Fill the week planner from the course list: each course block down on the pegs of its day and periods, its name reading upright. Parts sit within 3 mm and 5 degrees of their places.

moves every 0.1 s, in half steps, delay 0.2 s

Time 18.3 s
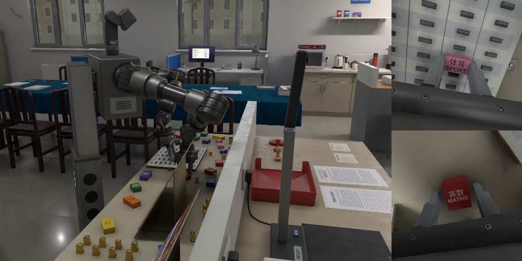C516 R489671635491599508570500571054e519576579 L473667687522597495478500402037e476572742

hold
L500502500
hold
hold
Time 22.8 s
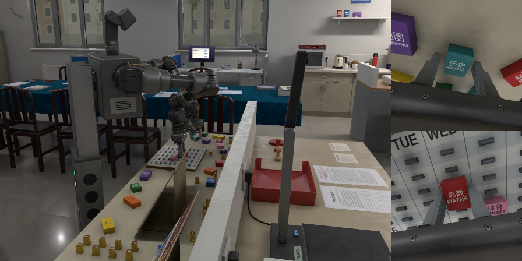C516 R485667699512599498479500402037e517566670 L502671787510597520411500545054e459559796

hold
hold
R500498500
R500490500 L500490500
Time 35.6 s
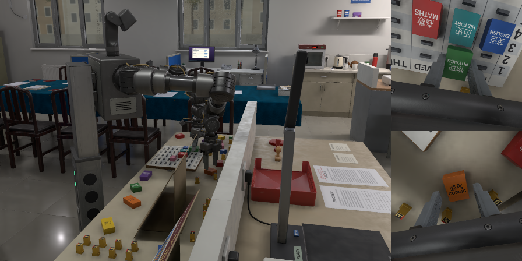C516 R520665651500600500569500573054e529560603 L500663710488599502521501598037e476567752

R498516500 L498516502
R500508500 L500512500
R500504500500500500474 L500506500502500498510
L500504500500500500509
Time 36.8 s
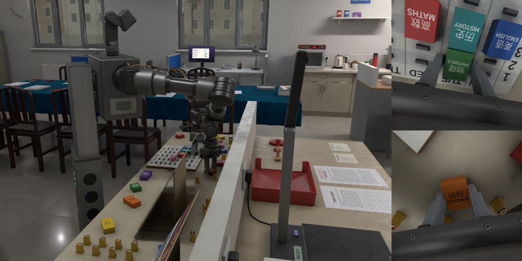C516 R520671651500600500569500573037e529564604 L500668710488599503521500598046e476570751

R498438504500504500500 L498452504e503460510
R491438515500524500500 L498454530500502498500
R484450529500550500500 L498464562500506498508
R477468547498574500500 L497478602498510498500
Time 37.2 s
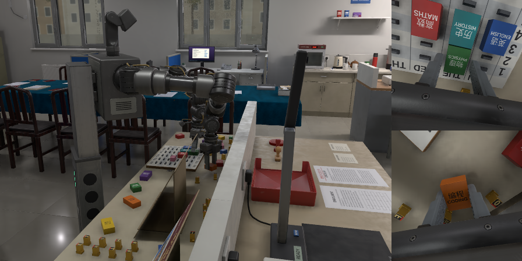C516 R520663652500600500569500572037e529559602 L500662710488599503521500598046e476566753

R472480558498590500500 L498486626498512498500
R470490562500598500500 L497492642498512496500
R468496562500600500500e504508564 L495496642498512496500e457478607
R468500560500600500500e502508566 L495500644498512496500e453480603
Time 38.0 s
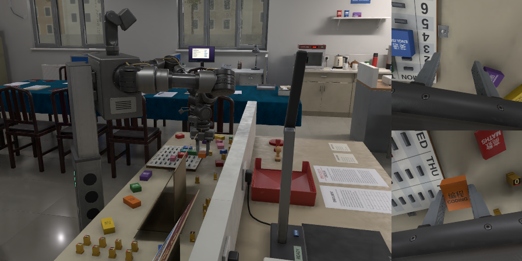C516 R510656671500600500595500468037e531557622 L499656756493600502535500594054e464556789

R468500560500600498500 L495500642498512494500
R468502558500600498500e488510567 L497502642500512494500
R470506558500598500500e485496569 L497506638498512496500
R475510552502590500500e484498563 L498512622498512496500
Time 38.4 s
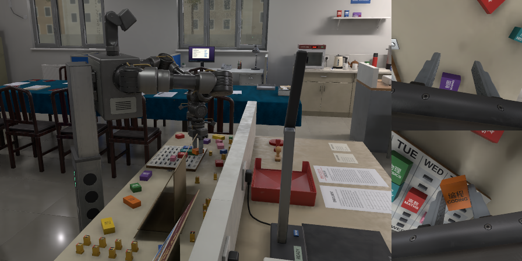C516 R504656683500600500553500415037e530561635 L498656784497600501543501590054e453554803

R479514545502576500500e485514547 L497516602500510496500e474522524
R484516531500554500500 L497518572500506498500e483528513
R489514519500534500500 L497514544500504498500e491518507
R493510508500518500500 L499508520e496508504
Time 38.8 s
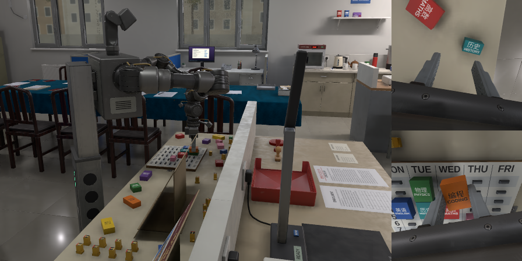C516 R499658694500600500495500400037e527562647 L498658809499600500550500586054e446556810

hold
hold
hold
hold
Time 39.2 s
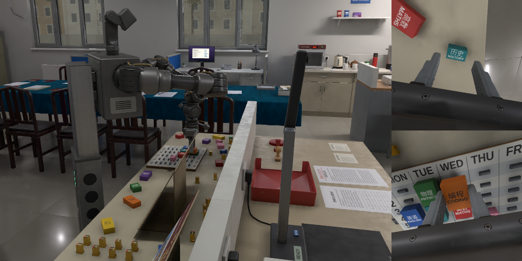C516 R497660696500600500479500402037e526565650 L497661814500600500552500586054e445558811

R500506500 L500510500
R498514502 L500522498
R498522502 L500532498
R498526500 L502536500
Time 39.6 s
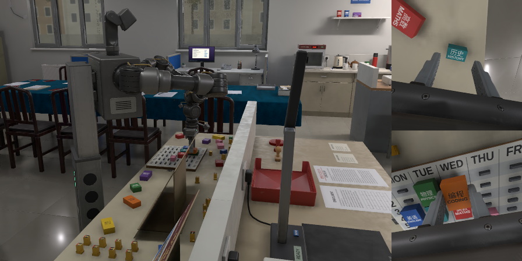C516 R497660696500600500479500402037e526565650 L497661814500600500552500586054e445559811

R498526498 L500536500
R498522500 L500532500
R498518502 L500522500
R498514500 L500516500
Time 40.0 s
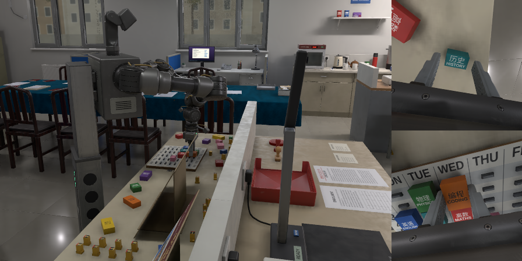C516 R497665697500600500479500402037e525568651 L498668814500600500552500586054e446564809

R500510500
R500506500500500500510 L500504500500498500474
R500504500500500500509
hold
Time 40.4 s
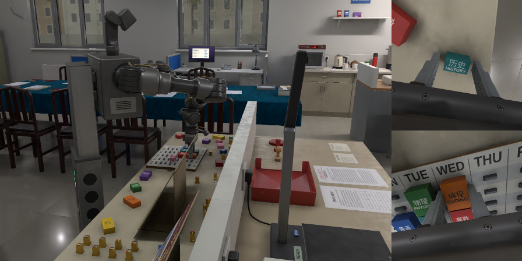C516 R497668697500600500479500402037e525571651 L498671814500600500552500586054e447567808

hold
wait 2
R500498500
R500490500 L498490500
R500480500 L498476500
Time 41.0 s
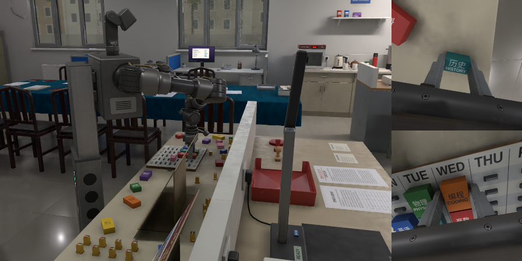C516 R497668697500600500479500402046e525571651 L498671814500600500551500586037e447567808

R500464500 L500454500
R500452500 L500440494500504500500
R506452502500494500500 L496440472500520500500
R516462507500490500494 L490454445500538500500e493450508
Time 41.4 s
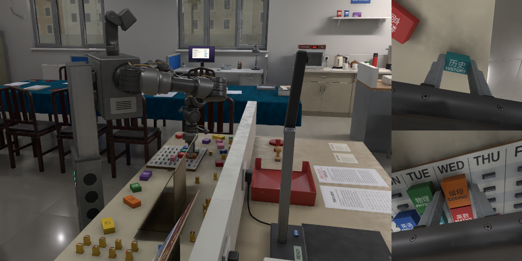C516 R497665697500600500479500402046e525569651 L498667815500600500551500586037e446564810

R525474516500484500500 L484470415500560502500
R533480520500478500500 L479478392500576502500
R541486523500472502500 L478488380500584502500
R548490527500468500500 L478492378500586500500
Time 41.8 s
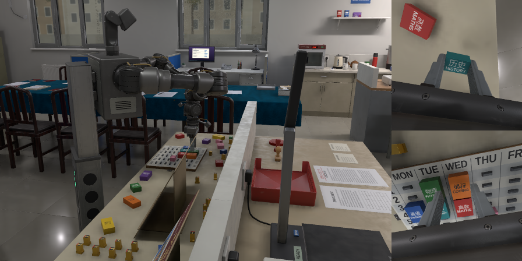C516 R499657698500600500485500401041e526562650 L496658805500600500570499572037e444554811

R554496532500466500500e495480514 L478498378498588500500e534478466
R554500532500464500500e495484522 L476500378498586500500
R558498534500464500500e493484520 L474500380500586502500e541500459
R558498534500462500500e490490523 L476500378500586502500e543512453
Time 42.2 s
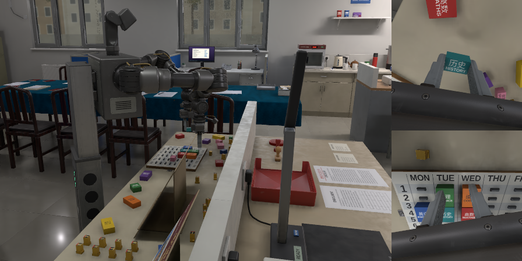C516 R508655703500600500506500400040e526559652 L491656781501600500598499521037e449549807

R558498534502462498500e490488525 L478500376500588500500e548506443
R556502532502462498500 L478502378500586500500
R558500532500462498500 L476500376500586500500
R556500532500464500500 L476498378500586502500
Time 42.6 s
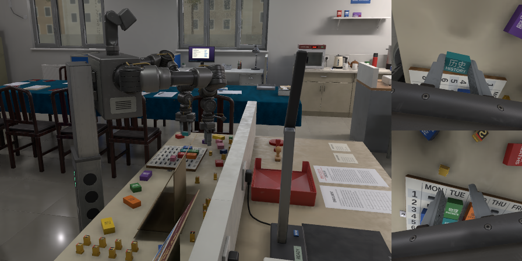C516 R520655710499600499531500405040e524556657 L486656758500600500593500463037e457550797

R552502531500466500500 L476500378498588500500
R546504527502470500500 L476502378498586500500e547496399
R539508523500474498500 L476504378500586500500
R535510518500478498500 L478506380500584500500
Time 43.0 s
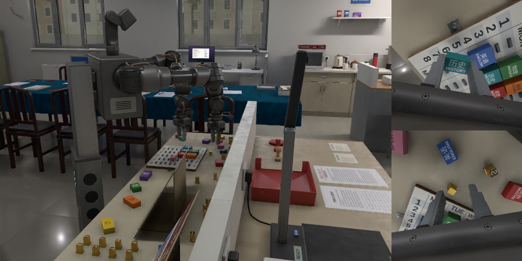C516 R531655716499600499553500415040e521556664 L482656734500600500556500417037e468550781

R525510516500482498500 L481510393500574500500
R519514511500486500500 L482516411500562500500e519536425
R511512509500492500500 L486516439500544500500
R509508509500494500500 L491512459498530500500e503548480
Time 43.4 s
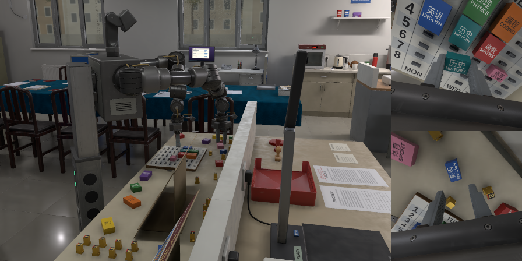C516 R538657720500600500566500425040e517558670 L477657711500600500502500400037e475550759

R504504504 L497508482e500532494
R502502500 L498504494500506500500e500518500
Le500502498
L500498500500500500500
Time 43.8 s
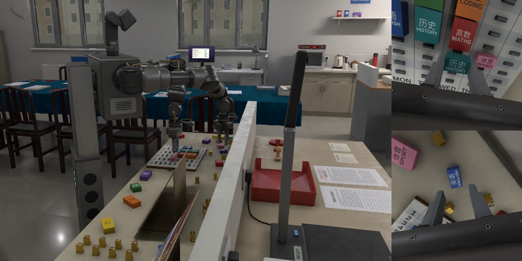C516 R540659722499600499570500428040e516559673 L475660701500600500479500402037e476558753

hold
hold
hold
R500510502 L498506500
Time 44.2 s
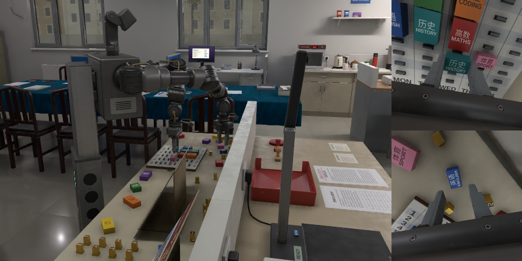C516 R540659721500600499570500428040e516560672 L475660701500600500479500402037e476558753

R498522502 L496512500
R496532502 L496520500
R498536502 L500524500
R500536500e492538503 L502526500e496530500
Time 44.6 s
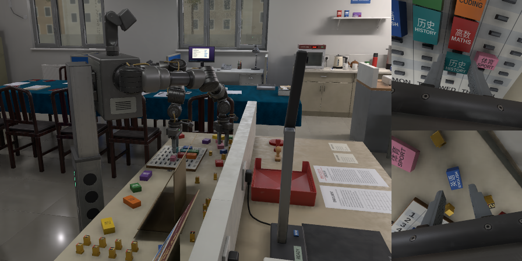C516 R540661722500600499570500428040e515561673 L475661701500600500479500402037e476559753

R500532500 L502522500e496534504
R500524498 L502518500e496530506
R500516500 L500516500e496528506
R500508500 L500512500e498518504
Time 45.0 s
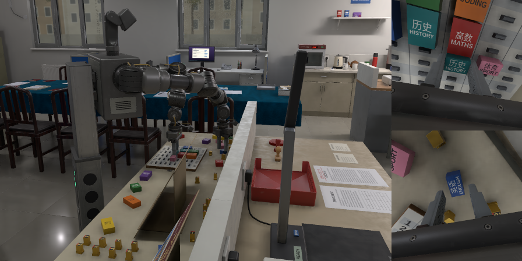C516 R539667722500600499570500428040e513568674 L475666701500600500479500402037e476564753

R500504500502500498474 L500506500500500500510e498512502
R500502500 L500504500500500500509
R500500500500500500500
hold
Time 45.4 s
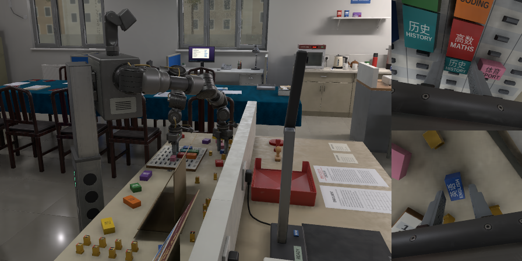C516 R539670722500600500570500428038e513570674 L475668701500600500479500402037e475568754

R500498500 L500498500
R500490500 L500490500
R500476500 L500480498
R500454500 L500464498
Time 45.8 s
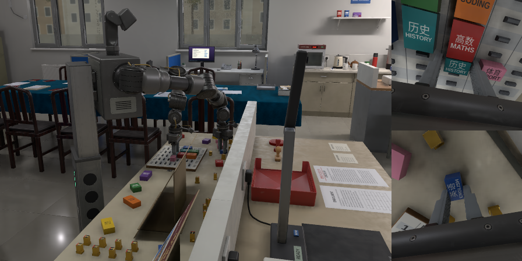C516 R539670722500600500570500428022e513569675 L475668701500600500479500402046e475569754

R500442500 L502454502
R500456500 L509462521500494498500
R498482500 L519480539500488496508
L533492570499480492500
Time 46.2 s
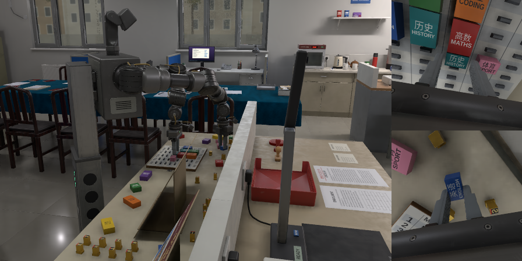C516 R540662722500600500570500428022e515564673 L475662701500600500479500402046e476564755

R500500502 L548494593499476488500
L559494614499470486500
L564496618499466484500
L568498621501464484500e462486590
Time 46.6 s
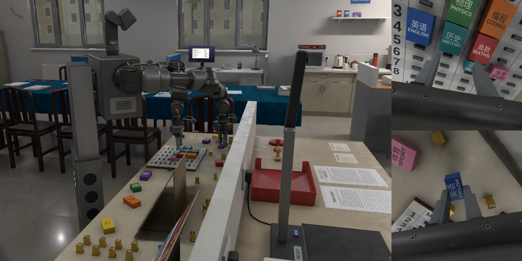C516 R540660722500600500570500428022e516562672 L481659713505600500491500400054e473561767

L570498619501464484500e463486574
L576496617503464486500
R498500498500502500500 L583496612505464486500
R484496493500516500500 L593498604505462486500
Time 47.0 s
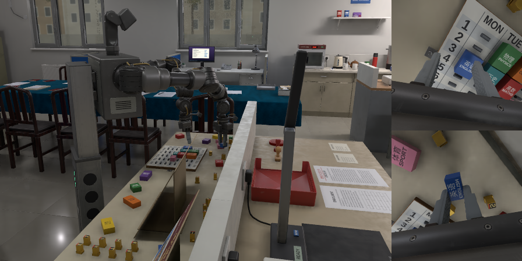C516 R539660722500600500570500428022e516562672 L495659737515599502514500401054e466558784

R467490486500532500500 L600502593505460486500
R445486478500554500500 L609504581505460488500
R426484473500570500500 L614504566507460488500
R412484474500582500500 L605504549507464490500
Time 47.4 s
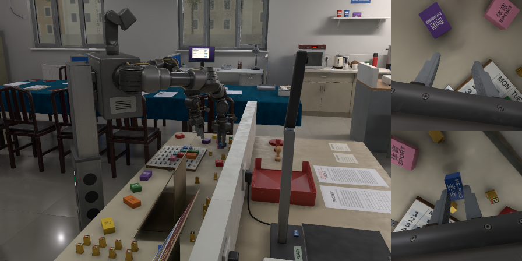C516 R537659721500600500562500422022e517561670 L512659757522597509539500408054e463559790

R405486480500588500500e514508473 L590504534507470492500
R400490489500590500500e502500494 L565504520504478494500
R398494495500590500500e495494512 L541504511502486496500
R396494503500592500500e486494527 L522500503e510502473
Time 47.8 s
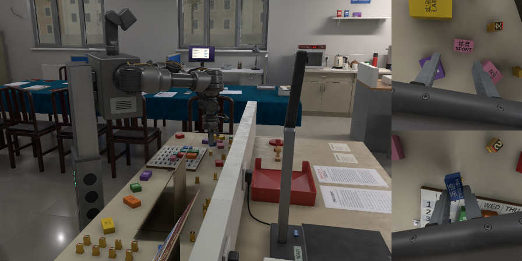C516 R521656716501600500514500401022e522562661 L533659769524595519560500420054e468564779

R395496505498592502500e479492541
R397496509500592502500e475490546
R395500511500592502500e471496550
R399502513500590500500e467500552
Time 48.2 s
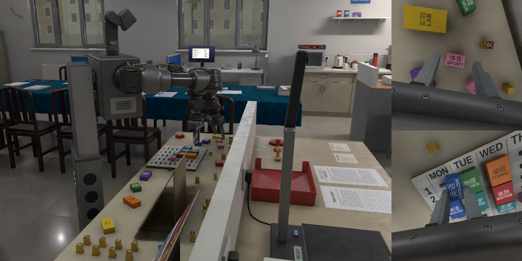C516 R501655716501600500455500411022e520561665 L539660770525595521565500424054e471565773

R401504514500592502500e462498556
R405508510500592502500e463510550
R409506510500590502500e461514548
R417510507500580500500e459512547
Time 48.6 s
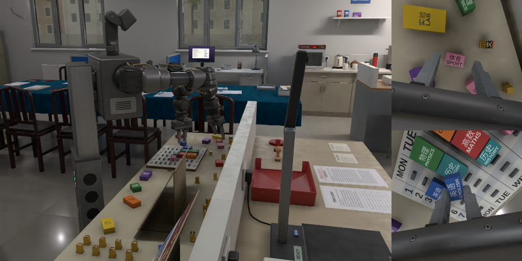C516 R481656719501600499411500454022e513560676 L539660770525595521565500424054e471566773

R433512506502566500500e465510538
R452510505502548500500e474518524
R470508504500532502500e485518513
R486504501500516500500
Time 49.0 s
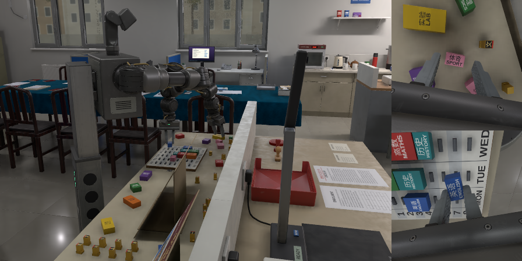C516 R465657721500600500400500506022e506562685 L539660770525595521565500424054e471565773

hold
R498498500
hold
hold
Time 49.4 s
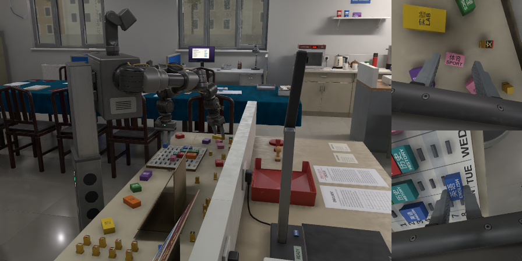C516 R461658721500600500402500521022e504565687 L539660770525595521565500424054e471565773

hold
R502506500 L500510500500498500500
R502514502 L500522502500496500500
R500524502 L498532502500496500500
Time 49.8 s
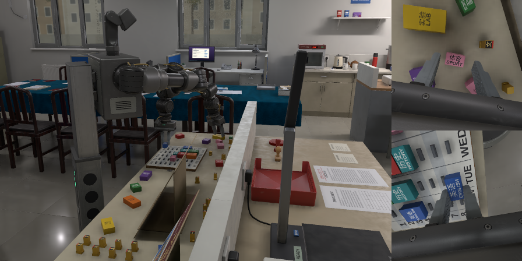C516 R461658721500600500402500521022e503565687 L539660770525595521565500424054e471565773

R498528500 L500536500
R500526500 L500536498
R500520500 L500532498
R500518498 L500522500
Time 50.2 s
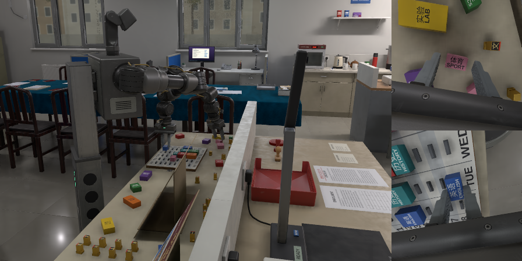C516 R461663721500600500402500521022e503568687 L539666770524595522567500425054e471570771

R500516500 L500516500
R500510500 L500510500
R500506500500500500510 L500506500500500500474
hold
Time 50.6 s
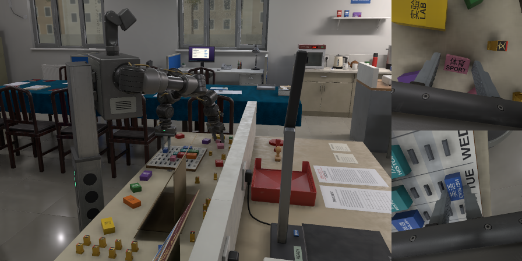C516 R461666721500600500402500521022e502571687 L538671770524595522567500425054e471574769

hold
hold
L500498500
R500500500
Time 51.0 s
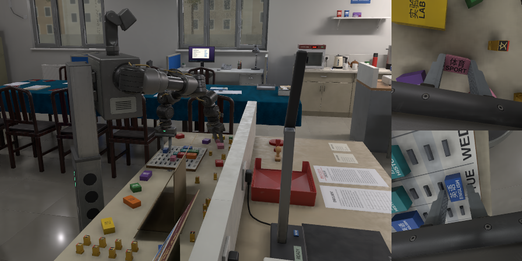C516 R461667721500600500402500521032e502571687 L539671770524595522567500425038e471574769

R500498500 L500496500
R500492500 L500488500
R500480500 L500476500
R500464500 L500456500
R504452498502502500500 L494440498500502500500
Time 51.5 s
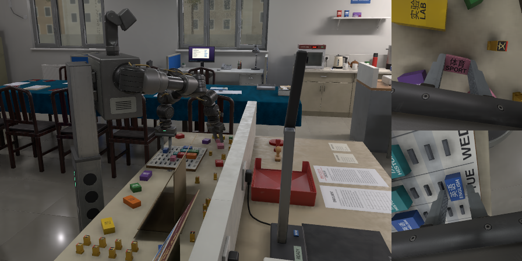C516 R461666721500600500402500521032e502571687 L539670770524595522567500425037e471574769

R524450498508504499500 L475438486500508500500
R554460496516506495521 L448450473500518500500
R589474492524510494500e565474426 L417468456500530500500e469450572
R613488487531514492500e575486401 L395480447500538502500
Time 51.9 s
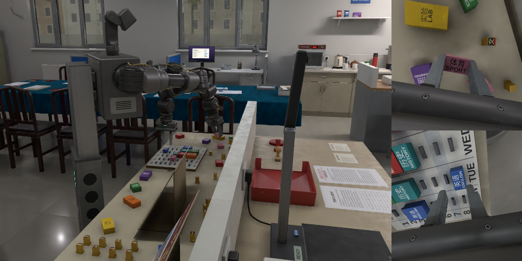C516 R464657721501600503403500522032e505566685 L536659769525594521564500423037e470566775

R625494486535516490500e576498383 L384492440500542502500
R629496486537516488500e571510370 L382498438500544502500
R631498487537516486500e561520364 L378502436500544502500
R625502486537514486500e547526363 L378502436498544502500
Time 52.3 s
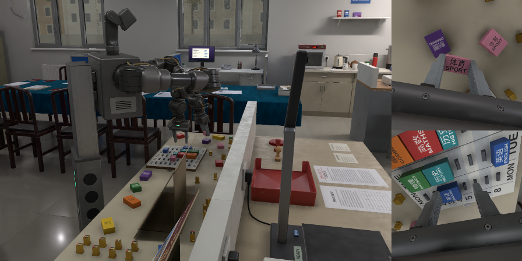C516 R485655719508597523405500531053e518562667 L516655759530594515543500410037e464557788

R607510489531512488500e532538378 L378502436498544502500
R589518490525510490500e517542401 L376504436500546502500
R557524494516508493500 L378506438500544502500
R534522496510504495500 L384508440500542502500
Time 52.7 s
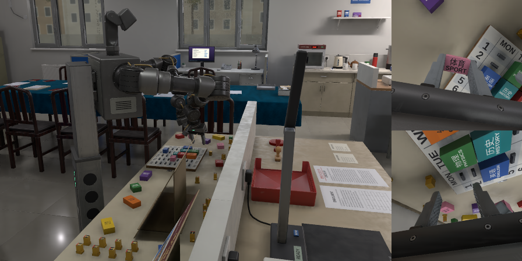C516 R508656717519588543408500540053e528567642 L492655746533594505514500401037e460556795

R514514501 L397512449500536502500
R504506500 L417518458500530500500
L440518470500522500500
L461516479500514500500
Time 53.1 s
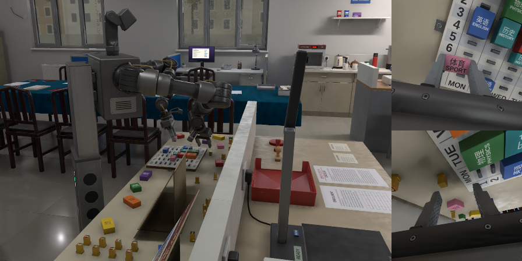C516 R515659716523585548409500542053e529573632 L470657736532594496487500401037e461560792

L483510489
hold
hold
hold
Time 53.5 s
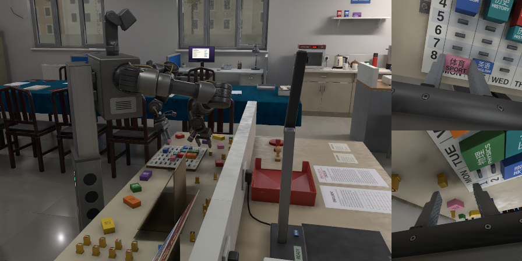C516 R515659716523585548409500542053e529573632 L464659732532594493479500402037e462566789

L500504502
L500512502500500502500
L500520502
L500526500
L500526500e492522505
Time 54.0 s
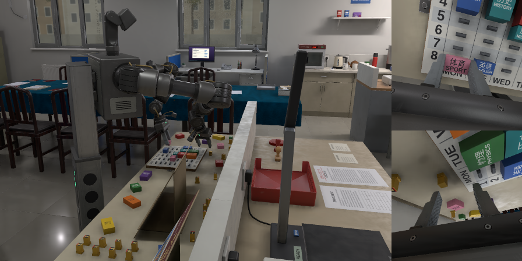C516 R515659716522585548409500542053e529573632 L464661732531595493479500402037e462567790

L500522500
L498518500
L500514500
L500510500
